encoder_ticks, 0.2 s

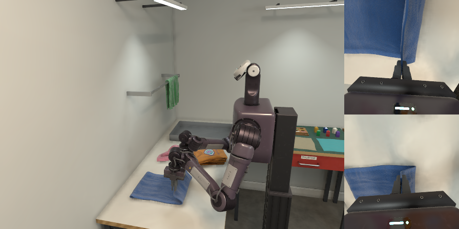R joints 14 17 -38 109 51 -115 -101, 439 -128 898, 6 0 -100, -100 -1 -6, 3. L joints 14 16 -39 109 50 -115 -99, 438 118 898, 6 0 -100, -100 0 -6, 3. Torso joints 776. Base. Camera 104 1264 1713, 26 -91 -31, -96 -27 -4
2204,2242,1612,3294,2630,734,894,3,2208,2233,1600,3290,2618,736,925,3,776,0,0,2048

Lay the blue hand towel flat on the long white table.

2231,2193,1650,3204,2614,740,853,0,2235,2182,1642,3197,2599,737,884,0,776,0,0,2048
